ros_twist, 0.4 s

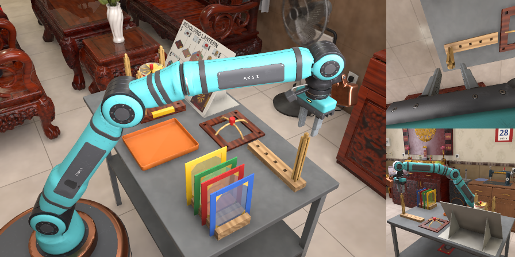R 634 -655 253, 0 0 -100, 32 95 0, 43. Base. Camera -209 -936 918, 58 51 -63, 65 -76 -1

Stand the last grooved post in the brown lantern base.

twist: {linear: {x: 0.002, y: 0.000, z: -0.112}, angular: {x: 0.00, y: 0.00, z: 0.00}}
gripper: {position: 0.043}
cmd_vel: {linear: {x: 0.000, y: 0.000}, angular: {z: 0.000}}
